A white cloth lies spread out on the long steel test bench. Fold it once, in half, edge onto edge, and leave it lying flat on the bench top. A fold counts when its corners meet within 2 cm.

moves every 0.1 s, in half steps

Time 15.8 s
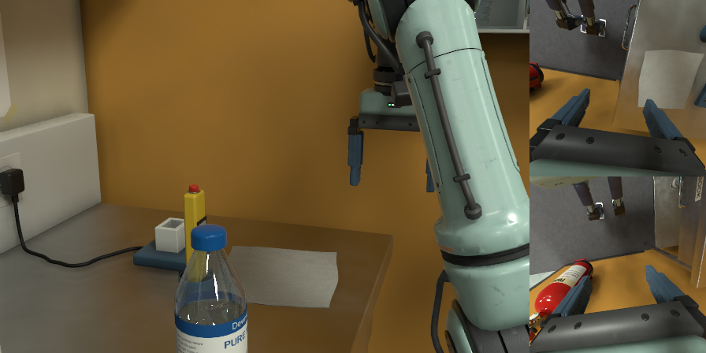C515 R607557438500600500405500532094e642496372 L541560457500600500405500532094e528493384

hold
L492510503499496498500
L481526511499490496500
L464554518498482494500
L451580524499476491500
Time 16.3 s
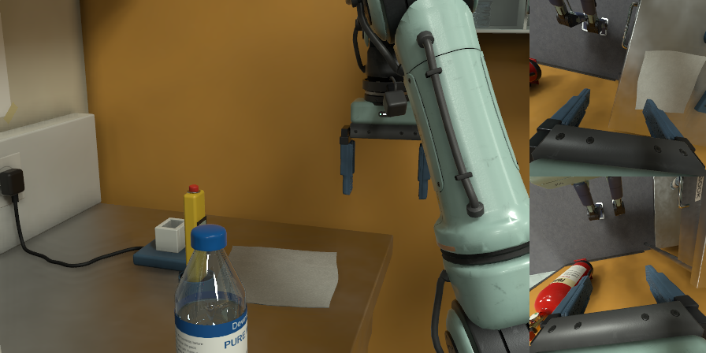C515 R607557438500600500405500532094e642496372 L538565459502600499404502526094e528494386

L445602523498478494500
L447614519499484498500
L459606514499492503500
L470586509502496506500
L481558504
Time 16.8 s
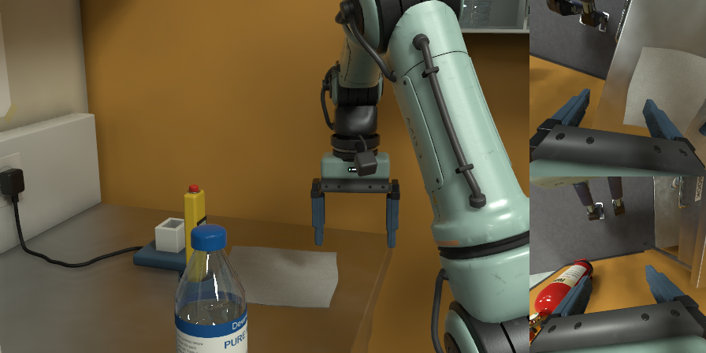C515 R607557439500600500405500532094e642496372 L529585463502600499402503517094e527497394

hold
hold
hold
hold
L500504500
L501518502
